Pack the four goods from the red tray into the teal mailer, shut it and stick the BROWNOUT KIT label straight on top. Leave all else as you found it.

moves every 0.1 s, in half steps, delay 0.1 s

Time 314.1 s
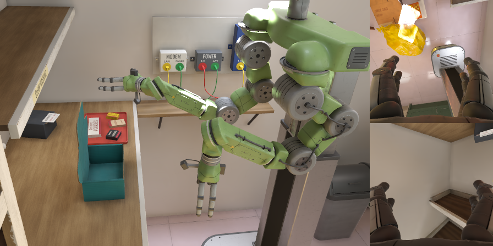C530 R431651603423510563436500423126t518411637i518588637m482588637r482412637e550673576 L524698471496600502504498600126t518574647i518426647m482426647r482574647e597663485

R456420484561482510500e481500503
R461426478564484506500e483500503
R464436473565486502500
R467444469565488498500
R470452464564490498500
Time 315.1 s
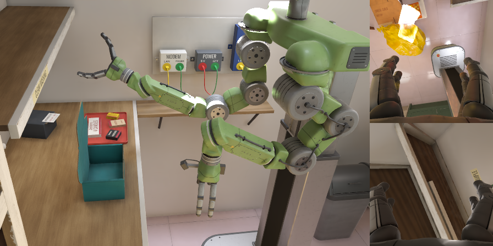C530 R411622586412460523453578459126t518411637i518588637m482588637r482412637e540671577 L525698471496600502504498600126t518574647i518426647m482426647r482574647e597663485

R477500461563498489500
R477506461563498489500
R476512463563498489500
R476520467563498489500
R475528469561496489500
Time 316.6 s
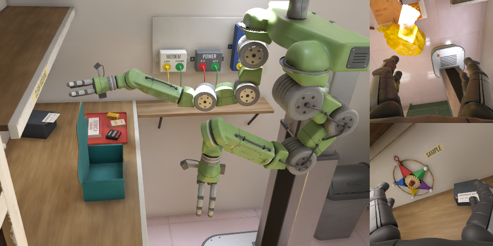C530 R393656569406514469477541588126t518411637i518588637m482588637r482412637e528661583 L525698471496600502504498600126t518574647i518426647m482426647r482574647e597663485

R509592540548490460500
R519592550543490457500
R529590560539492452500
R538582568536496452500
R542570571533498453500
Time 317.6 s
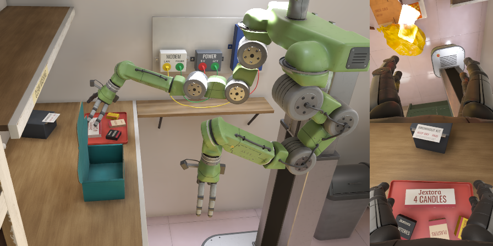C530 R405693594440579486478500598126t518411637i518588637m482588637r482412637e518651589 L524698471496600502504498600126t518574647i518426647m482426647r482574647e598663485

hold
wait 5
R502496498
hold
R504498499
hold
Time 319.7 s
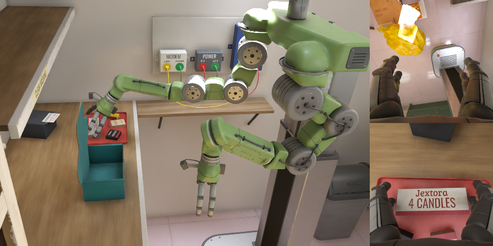C530 R403707592440579487479500598126t518415640i518586639m482586639r482414639e517655588 L524698471496600502504498600126t518574647i518426647m482426647r482574647e598663485

Rt500508503i500488505m500501499r500500499
R502502498t500506502i500488503r500499499
Rt500504501i500492501
R502500500t500503500i500494500
Rt500503500
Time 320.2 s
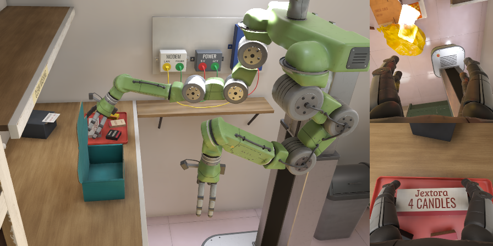C530 R403708592440579487479500598123t518429647i518568647m482586640r482416640e517655588 L524698471496600502504498600126t518574647i518426647m482426647r482574647e597663485

Rt500503500
Rt500503500
hold
Rt500493499i500494501m500495502r500507503
Rt500497501i500488502m500489505r500512505
Ri500488502r500512505
hold
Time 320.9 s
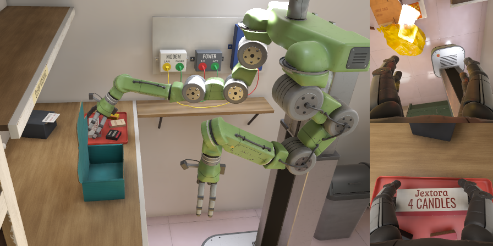C530 R403708592440579487479500598114t518429647i518560647m482584640r482417641e517655588 L524698471496600502504498600126t518574647i518426647m482426647r482574647e598663485

hold
hold
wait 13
R502486498
R503474496
R511456484
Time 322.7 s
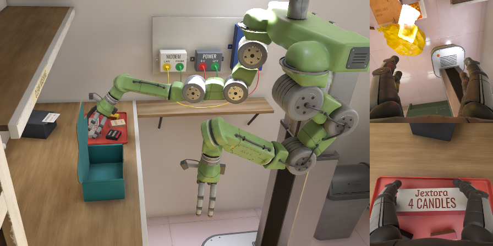C530 R403707592440579487479500598105t518431648i518552649m482584640r482418641e517655588 L524698471496600502504498600126t518574647i518426647m482426647r482574647e597663485

R523446466502502500500
R535444444
R546448429500502500500
R549450422
R550450420500502500500
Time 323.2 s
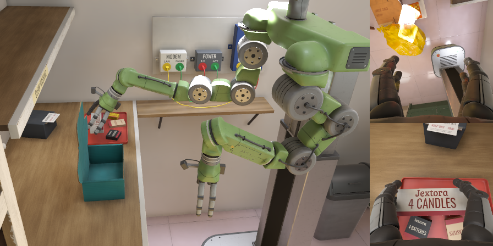C530 R409695582439579488480500598105t518431648i518552649m482584640r482418641e524654583 L525698471496600502504498600126t518574647i518426647m482426647r482574647e598663485

R548454417
R547456415
R541464412
R536472407498502500500
R529484402
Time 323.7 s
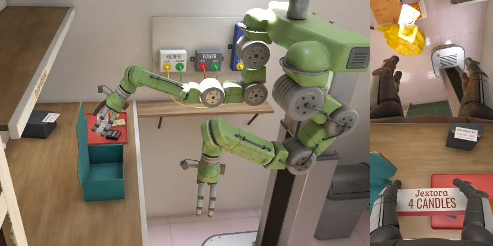C530 R421684560439579489482499598105t518431648i518552649m482584640r482418641e534653576 L525698471496600502504498600126t518574647i518426647m482426647r482574647e597663485

R521492398
R515500397500500498500
R513502397
R513502399500502500500
R515502399
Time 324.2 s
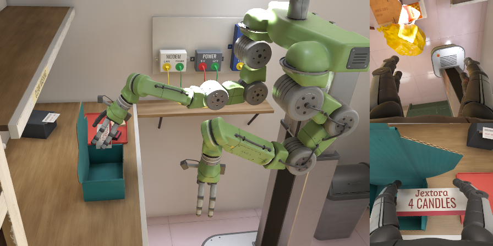C530 R426682533439579490483499599105t518431648i518552649m482584640r482418641e534651566 L524698471496600502504498600126t518574647i518426647m482426647r482574647e597663485

R515500397
R515502401
R511502419
R509500443
R506498471
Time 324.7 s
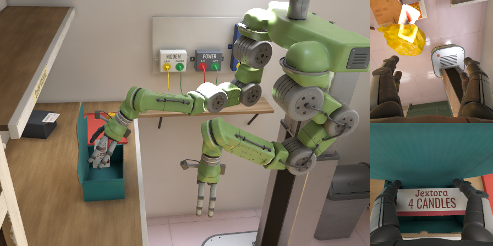C530 R429684508439579491484499599105t518431648i518552649m482584640r482418641e531648555 L525698471496600502504498600126t518574647i518426647m482426647r482574647e597663485

hold
hold
hold
hold
hold
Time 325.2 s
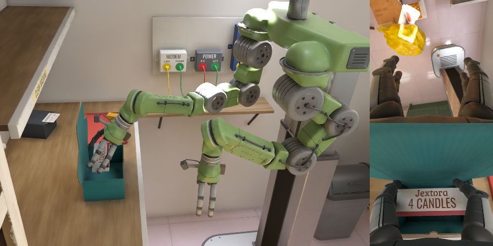C530 R430683504439579490484499599105t518431648i518552649m482584640r482418641e530648553 L525698471496600502504498600126t518574647i518426647m482426647r482574647e598663485

R502500502
R503498505
R503498505500502500500
hold
hold
hold
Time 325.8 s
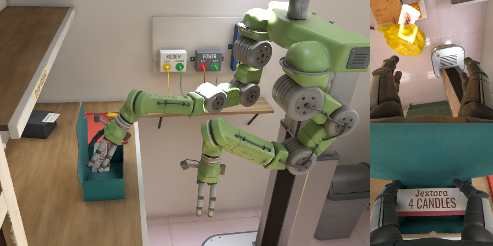C530 R430684504439579491485499599105t518431648i518552649m482584640r482418641e531648553 L525698471496600502504498600126t518574647i518426647m482426647r482574647e597663485

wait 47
R500516500
R496536499
R494554501
R492558500
R494562501
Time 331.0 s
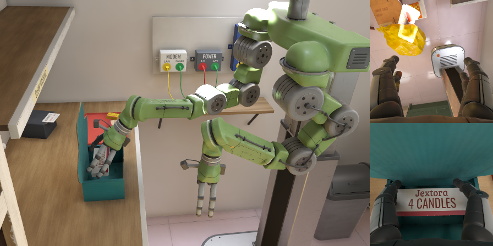C530 R429690504439579491485499599105t518431648i518552649m482584640r482418641e530650553 L525698471496600502504498600126t518574647i518426647m482426647r482574647e597663485

R494560501
R498552500
R500540500
R502526500
R502518502
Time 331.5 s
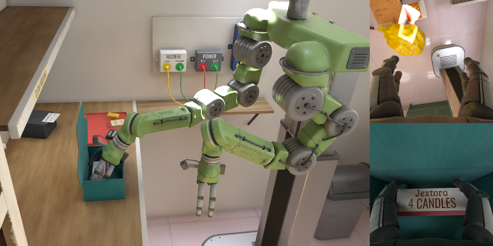C530 R427705503439579491485499599105t518431648i518552649m482584640r482418641e529655552 L524698471496600502504498600126t518574647i518426647m482426647r482574647e597663485

Rt500495498i500509499m500494503r500506503
R502502502t500487494i500524494m500499500r500499499
Rt500483491i500533490m500504498r500495497
Rt500487492i500526490r500494496
Rm500504498r500495497
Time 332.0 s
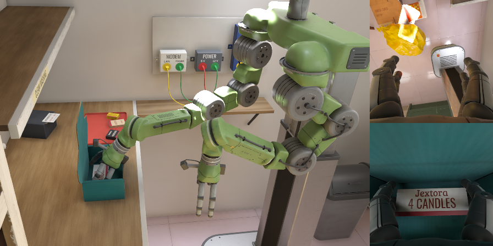C530 R427708504439579491485499599126t518419642i518573644m482585640r482416640e529656553 L525698471496600502504498600126t518574647i518426647m482426647r482574647e597663485

Rr500498498
Rm500501499
Ri500501500r500500501
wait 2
Rr500501500
hold
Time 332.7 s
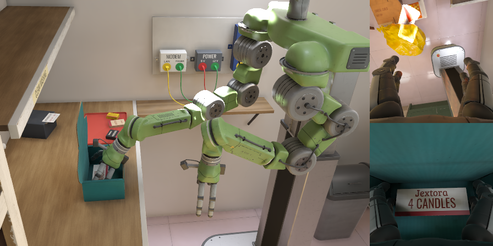C530 R427708504439579491485499599126t518412637i518588638m482588638r482412638e529656553 L525698471496600502504498600126t518574647i518426647m482426647r482574647e597663485

hold
R504480501
R506460501t500501501i500497502m500497502r500502502
R512434502t500507505i500491506m500491506r500508506
R517418505t500510507i500488508m500488508r500512508
R519408516t500510507i500488507m500488507r500513507
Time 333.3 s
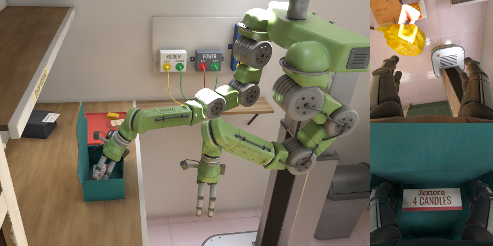C530 R429698504439579491484500599126t518416641i518583641m482583641r482416641e530654553 L524698471496600502504498600126t518574647i518426647m482426647r482574647e597663485

R519410530500502500500t500509505i500487504m500488504r500514504
R509440561500508502500t500508502i500487501m500488502r500513501
R497474591499512504500t500508501i500488500m500489501r500512500
R490496608499514504500t500506500i500489500m500488500r500511500
R488498610500514502500t500505500i500488500m500489500r500512500
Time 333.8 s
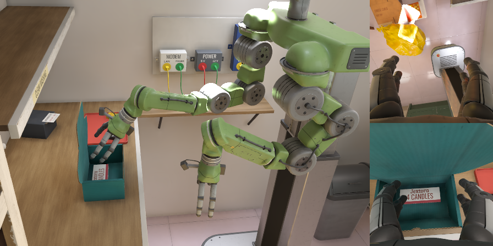C530 R430683518437577494490500599115t518431647i518563647m482564647r482438647e535651559 L525698471496600502504498600126t518574647i518426647m482426647r482574647e597663485

R490498608502514502500t500508500i500488500m500489500r500512500
R492498606501514504500t500510500i500488500m500489500r500512500e516516536
R496504605501514504500t500510500i500490500m500489500r500510500e518522534 Le498500500
R500510606501514504500t500509500i500495500m500496500r500505500
R505518605501514504500t500509500i500496500m500495500r500503500
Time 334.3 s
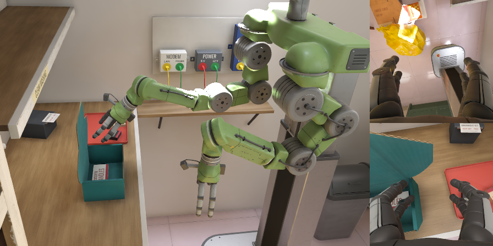C530 R428684547435576501502500600085t518445647i518546647m482547647r482455647e539655569 L524698471496600502504498600126t518574647i518426647m482426647r482574647e597663485

R509524603499512504500t500510500m500496500r500502500
R513528602499512504500t500499500i500497500m500497500r500504500
R514528598501512504500t500502500i500491500m500491500r500509500
R513526580502512502500t500503500i500500499m500499500r500499500
R510518557i500502500r500498500
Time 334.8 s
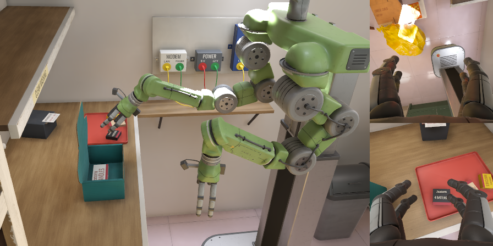C530 R430690573433573508513501599071t518452647i518539647m482540647r482461647e547659577 L525698471496600502504498600126t518574647i518426647m482426647r482574647e597663485

R507510530502504500500t500504500r500496500
hold
R502498500
hold
hold
hold
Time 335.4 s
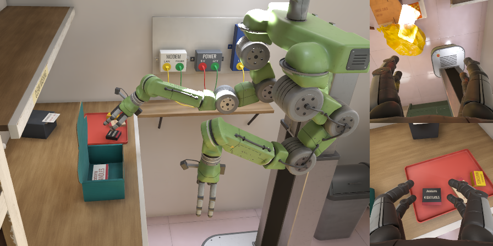C530 R431692579433573511515500599069t518457647i518543647m482543647r482457647e549661578 L524698471496600502504498600126t518574647i518426647m482426647r482574647e597663485

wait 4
R502498498
hold
hold
hold
R498516502
R493536503
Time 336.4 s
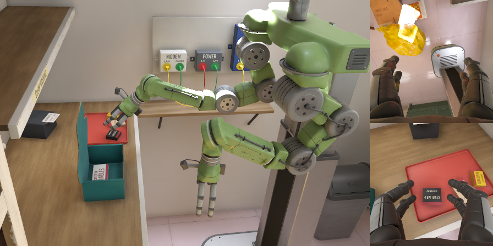C530 R431693579433573511515500599069t518457647i518543647m482543647r482457647e549661578 L524698471496600502504498600126t518574647i518426647m482426647r482574647e597663485

R491552502500502500500
R490554500
R492542500
R498530502t500503500i500497500m500497500r500503500
R502514502500500502500t500508500i500492500m500492500r500508500
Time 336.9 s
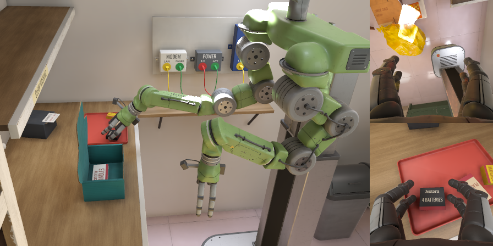C530 R428705579433573511516500599069t518457647i518542647m482542647r482457647e547664578 L524698471496600502504498600126t518574647i518426647m482426647r482574647e597663485

R502506500t500512500i500488500m500488500r500512500
Rt500512500i500488500m500488500r500512500
R502504498t500513500i500488500m500492500r500512500
Rt500512500i500488500m500501500r500499500
Rt500501499i500498499m500495499r500504499
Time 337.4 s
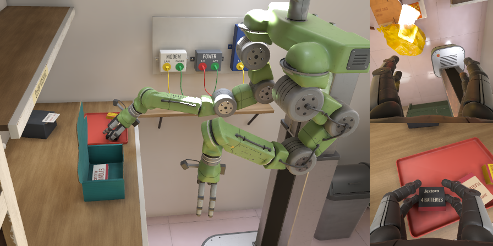C530 R428706579432573511516500599036t518475647i518527647m482536647r482466647e547665578 L525698471496600502504498600126t518574647i518426647m482426647r482574647e597663485

Rt500501498i500496498m500489498r500509498
Rt500501498i500496498m500487498r500512498
Rm500487498r500512498
hold
hold
hold
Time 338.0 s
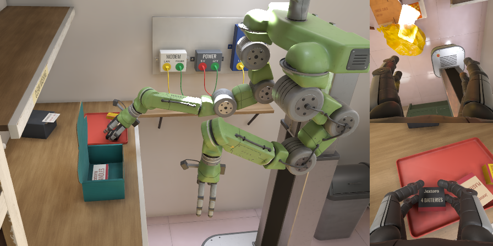C530 R428706579432573511516500599025t518479645i518520645m482535647r482466647e547665578 L525698471496600502504498600126t518574647i518426647m482426647r482574647e597663485

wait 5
R502492500
R502478498
R499456482500498500500
R500442459500494500500
R498436435500490500500
R499440416500486500500
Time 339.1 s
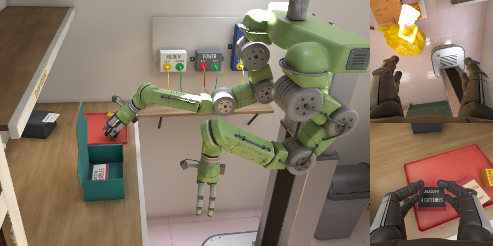C530 R428699575432573510514500599025t518479645i518520645m482535647r482466647e546662577 L524698471496600502504498600126t518574647i518426647m482426647r482574647e597663485

R499444408500486500500
R497446408500486500500
R497450406498486500500
R502458403498486500500
R509470398500486500500
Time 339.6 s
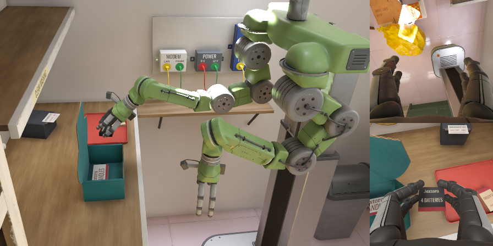C530 R427685551432573502502500600025t518479645i518520645m482535647r482466647e542657572 L524698471496600502504498600126t518574647i518426647m482426647r482574647e597663485

R511482396500488500500
R513492397500488500500
R516498395498488500500
R518502395498488500500
R517500399498488502500
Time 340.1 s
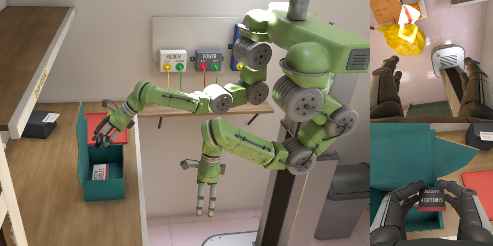C530 R429681524432573494491500600025t518479645i518520645m482535647r482466647e538654563 L525698471496600502504498600126t518574647i518426647m482426647r482574647e597663485

R514500417500490502500
R511500441500494500500
R508498469
R503498493498498500500
R502498502
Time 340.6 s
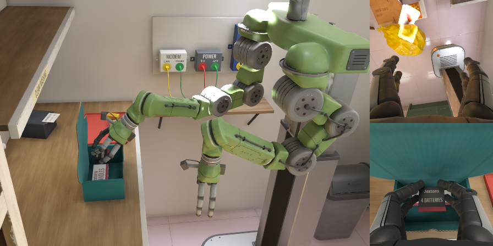C530 R432681504432573490485500599025t518479645i518520645m482535647r482466647e535652555 L524698471496600502504498600126t518574647i518426647m482426647r482574647e597663485

hold
hold
hold
hold
hold
hold
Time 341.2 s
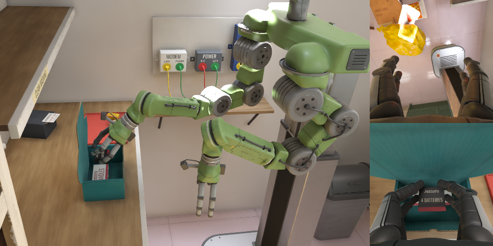C530 R432681504433573489484500599025t518479645i518520645m482535647r482466647e535652555 L525698471496600502504498600126t518574647i518426647m482426647r482574647e597663485

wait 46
R498518502
R494542501
R492560500
R490566498
R492562499
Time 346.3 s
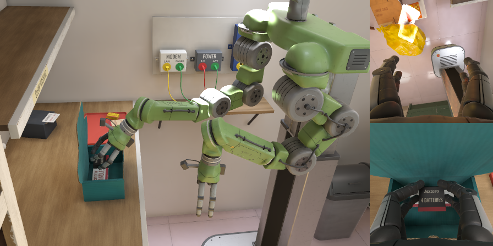C530 R431689504433573489484500599025t518479645i518520645m482535647r482466647e535655555 L525698471496600502504498600126t518574647i518426647m482426647r482574647e597663485

R496550501
R500534502500498502500
R502520502
R502508502500500500500t500495501i500506501m500493499r500507499
R502504500t500485502i500516502m500501500r500498500
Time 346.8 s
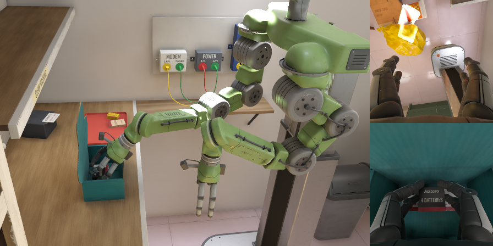C530 R429701504432573488483500599025t518479645i518520645m482535647r482466647e535659555 L524698471496600502504498600126t518574647i518426647m482426647r482574647e597663485

R502500500t500480502i500522502m500507500r500492500
Rt500484501m500508500r500492500
Rt500492500i500510500r500493500
Rr500497500
Rm500501500
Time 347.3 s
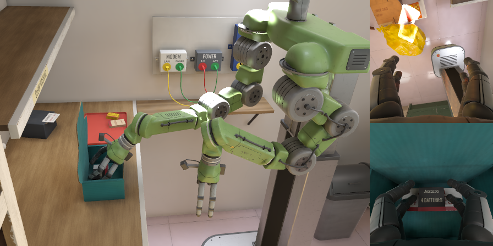C530 R429702504433573489484500599067t518458647i518541647m482542647r482458647e534659555 L525698471496600502504498600126t518574647i518426647m482426647r482574647e597663485

hold
hold
R504480501
R506460503t500502500i500497500m500497500r500503500
R510436510500502500500t500508500i500492500m500492500r500508500
R512424521500506500500t500512500i500488500m500488500r500512500
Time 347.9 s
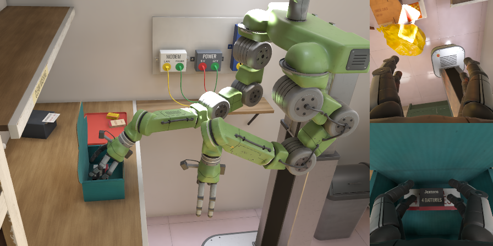C530 R429698504433573489484500599069t518458647i518542647m482543647r482457647e535657555 L524698471496600502504498600126t518574647i518426647m482426647r482574647e597663485

R510426547500510500500t500508500i500493500m500493500r500507500
R505442572500512500500t500504499i500493499m500493499r500507499
R497466591500514498500t500503500i500498500m500498500r500502500
R491486602500514498500t500503499i500498499m500497499r500503499
R488498606500514500500t500506499i500493499m500493499r500507499
